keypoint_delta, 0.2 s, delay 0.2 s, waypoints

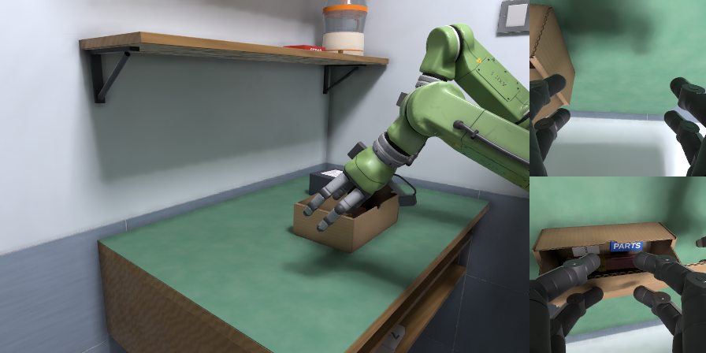R 305 166 818, -32 95 0, -61 -20 -77, 30, tips 18 -23 146, 18 22 146, -18 23 146, -18 -23 147. L 130 240 668, -50 78 38, -60 0 -80, 96, tips 18 56 147, 18 -56 147, -18 -56 147, -18 56 147. Base. Camera 366, 0 26 97, 100 -1 0

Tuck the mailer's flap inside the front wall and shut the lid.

R510526492502502504497500497t500500499i500500500m500500500r500498500 L385468628529536445576536485t500517499i500483499m500483499r500517499 B500500500
